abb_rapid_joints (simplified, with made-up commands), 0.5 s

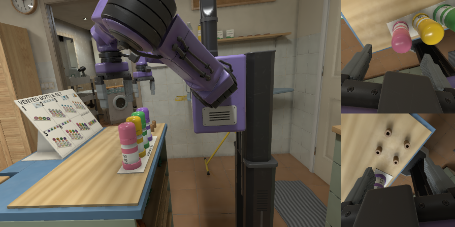R joints 146 72 55 126 73 119 -125, 381 -281 211, 0 1 -100, -72 -69 0, 94. L joints 139 54 69 122 -18 -113 72, 371 171 250, 0 -1 -100, -49 -87 1, 94. Torso joints 730. Base. Camera 137 784 344, 10 -97 -23, -99 -8 -8
T_ROB_R: MoveAbsJ [146.2,72.4,54.7,125.5,73.1,119.3,-124.9], v10, fine, tool0;
T_ROB_R: g_MoveTo 94.0;
T_ROB_L: MoveAbsJ [139.4,53.6,69.3,122.5,-18.5,-112.8,71.7], v10, fine, tool0;
T_ROB_L: g_MoveTo 94.0;
Set_torso [730.1];
Set_base [0.0,0.0,0.0];

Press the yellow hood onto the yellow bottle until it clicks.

T_ROB_R: MoveAbsJ [146.2,72.5,54.7,125.5,73.0,119.3,-125.0], v10, fine, tool0;
T_ROB_L: MoveAbsJ [142.1,68.9,64.3,120.3,-17.7,-127.1,65.6], v300, fine, tool0;
Set_base [-0.1,0.0,0.0];
